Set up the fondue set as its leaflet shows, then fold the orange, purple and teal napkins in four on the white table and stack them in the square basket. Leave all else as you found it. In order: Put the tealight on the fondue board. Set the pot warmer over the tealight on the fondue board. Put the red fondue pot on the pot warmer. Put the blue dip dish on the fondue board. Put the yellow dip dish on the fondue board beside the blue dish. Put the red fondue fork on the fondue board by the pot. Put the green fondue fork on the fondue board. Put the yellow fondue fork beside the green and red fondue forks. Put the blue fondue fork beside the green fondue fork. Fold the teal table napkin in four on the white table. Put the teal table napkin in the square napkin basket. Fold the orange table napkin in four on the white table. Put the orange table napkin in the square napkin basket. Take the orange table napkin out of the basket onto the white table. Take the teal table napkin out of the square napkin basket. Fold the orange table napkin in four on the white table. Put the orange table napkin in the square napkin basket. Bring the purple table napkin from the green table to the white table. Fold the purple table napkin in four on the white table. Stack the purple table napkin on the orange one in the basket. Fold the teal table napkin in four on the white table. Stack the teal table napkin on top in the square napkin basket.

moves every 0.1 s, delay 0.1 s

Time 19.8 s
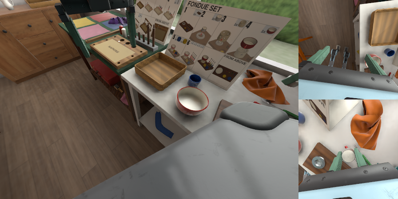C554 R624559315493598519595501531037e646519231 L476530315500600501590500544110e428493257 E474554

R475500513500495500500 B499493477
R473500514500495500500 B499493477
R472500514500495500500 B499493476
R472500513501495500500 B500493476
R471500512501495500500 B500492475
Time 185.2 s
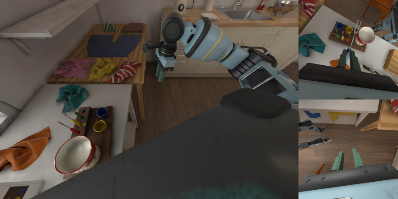C554 R513583344486599496473500596028e592551325 L385558281555581517529501404012e380491202 E474554

L513512525506493486500
L514514525507493487500
L514516526507493487500
L514517526506494487500
L514518526506494487500
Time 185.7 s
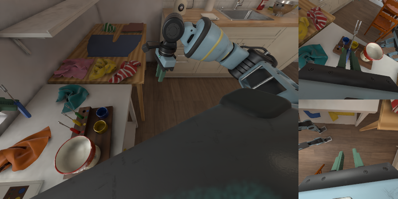C554 R513583344486599496473500596028e592551326 L393566295570563533541502409012e375501208 E474554

L514519525507493487500
L514521525507493487500
L514521525506493487500
L514521524506494487500
L511516519505495490500
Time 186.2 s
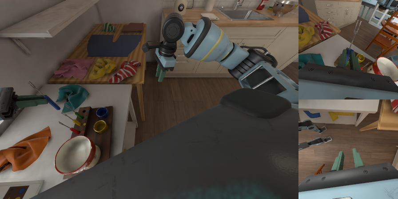C554 R513583344486599496473500596028e592551326 L401576309578540548552501414012e371516216 E474554

L507511512504496494500
L504505506502498497500
hold
hold
hold
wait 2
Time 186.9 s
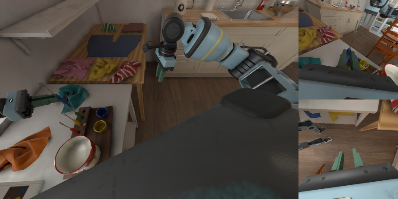C554 R513583344486599496473500596028e592551326 L403580314579531553555500417012e371524219 E474554

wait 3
Le502495504
Le505488509
Le506486510
Le507486511
Re500498500 Le508486512
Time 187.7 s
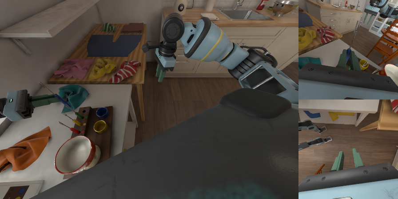C554 R513583344486599496473500596028e592551326 L403580314579531553555500417012e372521222 E474554

Le509487514
Le508490512
hold
hold
hold
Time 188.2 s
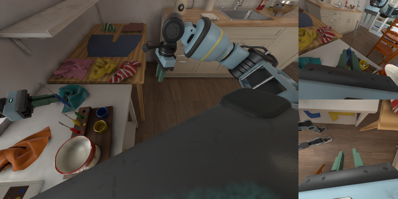C554 R513583344486599496473500596028e592551325 L403580314579531552555500417012e376515227 E474554

L502504502
L505508504
L508512506e497513503
L509515507e496517501
Re499503500 L507517506e496519501
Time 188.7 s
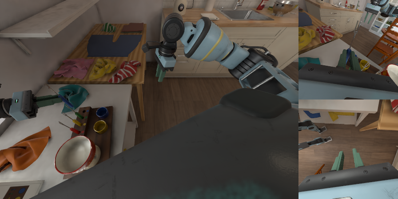C554 R513583344486599496473500596028e592551326 L405583315579531552555500417012e376517229 E474554

L506518504
L504516504
L504520503
L502514502
L501510500
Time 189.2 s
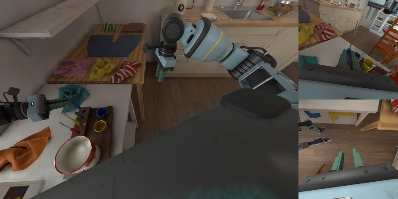C554 R513583344486599496473500596028e592552326 L408592318579531552555500417012e375526231 E474554

L500505500
L500502500
hold
hold
hold
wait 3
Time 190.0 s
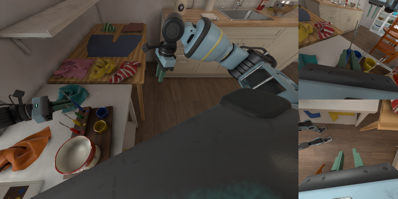C554 R513583344486599496473500596028e592552326 L408596318579531553555500417012e376528232 E474554

hold
L500503500
L501506500
L501507500
L501507500
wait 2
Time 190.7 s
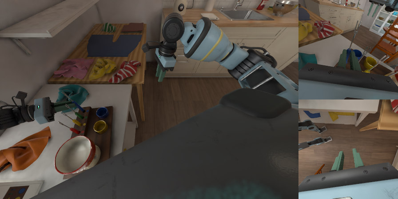C554 R513583344486599496473500596028e592552325 L409598318579531553555500417012e376530233 E474554

hold
hold
L500504499
L500507499
L500508500
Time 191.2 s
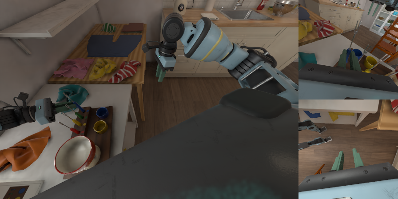C554 R513583344486599496473500596028e592552326 L409600318579531553555500417012e376530233 E474554

L500507501
L500504500
hold
hold
hold
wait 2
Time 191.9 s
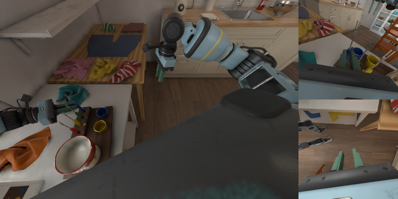C554 R513583344486599496473500596028e592552326 L409602318579531553555500417012e376532234 E474554

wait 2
L500504500
L500508500
L500510500
L500509500
L500509500
L500509500
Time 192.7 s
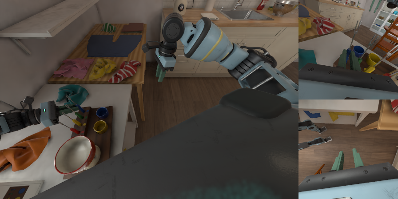C554 R513583344486599496473500596028e592552325 L409606318579531552555500417012e376535235 E474554

hold
L500501500
hold
hold
L500500500500500500511
hold
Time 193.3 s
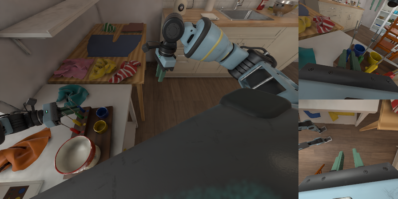C554 R513583344486599496473500596028e592552326 L409608318579531553555500417012e377537235 E474554

hold
hold
hold
hold
hold
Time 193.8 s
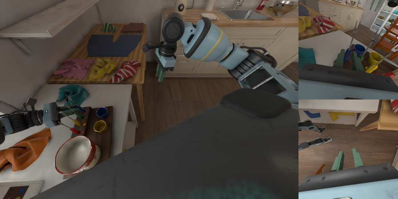C554 R513583344486599496473500596028e592552326 L409608318579531553555500417023e377537235 E474554

L494497496
L487493492
L484485490
L485478490
L488473492
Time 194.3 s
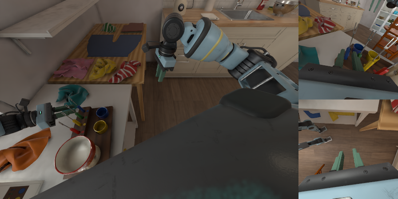C554 R513583344486599496473500596028e592552325 L404605315579531553555500417023e375534232 E474554

L492470494
L495469496
L497468498
L498468499
L498467500
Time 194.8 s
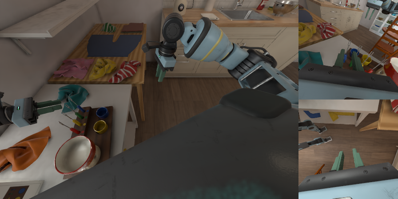C554 R513583344486599496473500596028e592552326 L400590312579531553556500417023e373523225 E474554

L499468500
L499469499
L499476499
L499484500
L500493500
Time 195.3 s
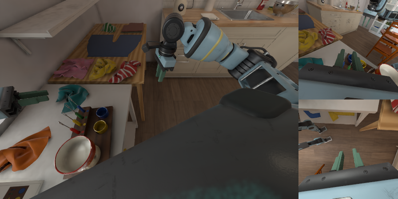C554 R513583344486599496473500596028e592552326 L399572312579531553556500417023e374513220 E474554

hold
hold
L500489500
L500476500
L500465500
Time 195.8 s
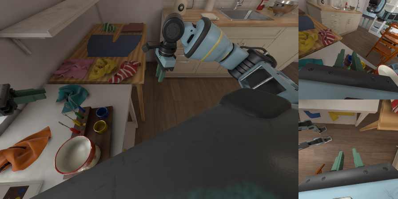C554 R513583344486599496473500596028e592552325 L399569312579531553555500417023e374511220 E474554

L500462500499501502500
L500469497497504507500e508478494
L499479492496507512500e507482496
L498487485495508514500e507482493
L496488479494508515500e506483489
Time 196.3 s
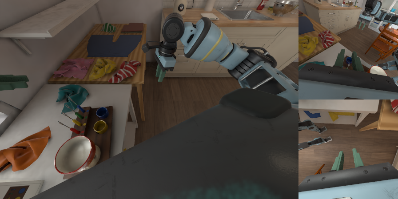C554 R513583344486599496473500596028e592552326 L399553310578541547551502414023e377501216 E474554

L495489473494509515500e503487483
L494490468494509515500e503486480
L493491462494509515500e507481477
L493493457494509515500e509480474
L493495455494508514500
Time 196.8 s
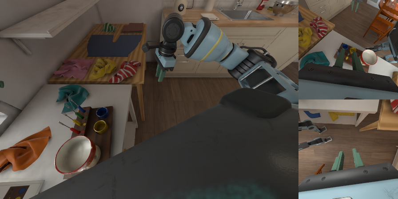C554 R513583344485599496473500596028e592552326 L396547294569566530536505407023e380492206 E474554

L492495454495507513500
L491497453495507513500
L492498453495507512500
L492499454495507511500
L493500456495507510500
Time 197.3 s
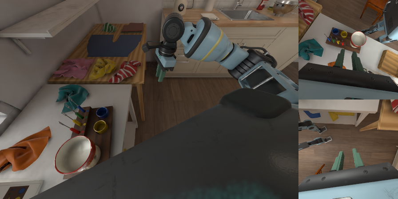C554 R513583344486599496473500596028e592552325 L392545270553584515523503403023e385484189 E474554

L494501465496505507500
L496501477497503505500
L498501488
L500500496
hold
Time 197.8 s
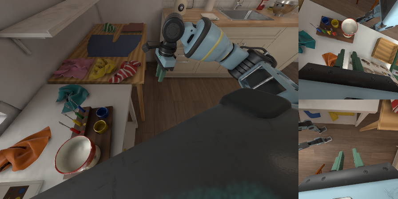C554 R513583344486599496473500596028e592552326 L389545254543590507516500401023e388482178 E474554

hold
B500499502
B502497507
B505493514
B509489521
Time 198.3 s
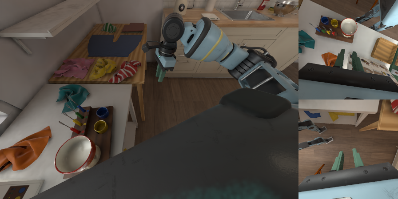C554 R513583344486599496473500596028e592552326 L389545254543590507516500401023e388482178 E474554

B512485529
B514481536
B516478542
B519476548
B521473554
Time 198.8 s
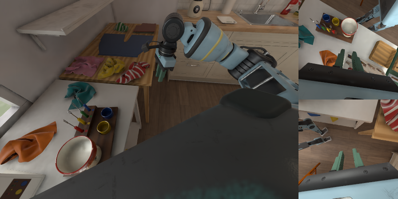C554 R513583344486599496473500596028e592552326 L389545254543590507516500401023e388482178 E474554

B523471559
B525469564
B527467567
B528465570
B529464572
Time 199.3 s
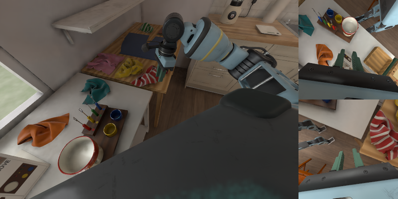C554 R513583344486599496473500596028e591552326 L389545254543590507516500401023e388482178 E474554

B530464574
B530463575
B530463575
B530464574
B530464573
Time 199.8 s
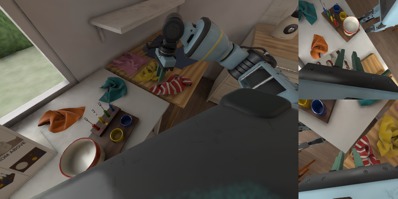C554 R513583344486599496473500596028e591552326 L389545254543590507516500401023e388482178 E474554

B529465571
B527467567
B525468564
B523470559
B521473554
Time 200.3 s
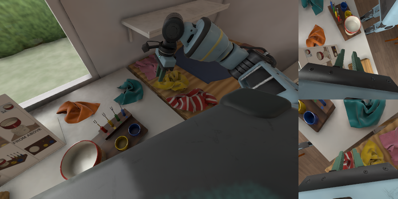C554 R513583344486599496473500596028e591552325 L389545254543590507516500401023e388482178 E474554

B519476549
B517478544
B514482536
B511485529
B509488523
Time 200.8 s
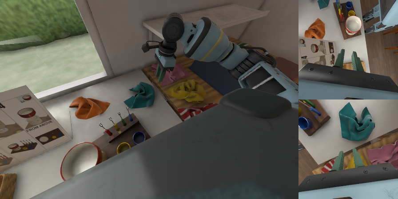C554 R513583344486599496473500596028e591552325 L389545254543590507516500401023e388482177 E474554

B506492516
B503496508
hold
hold
hold
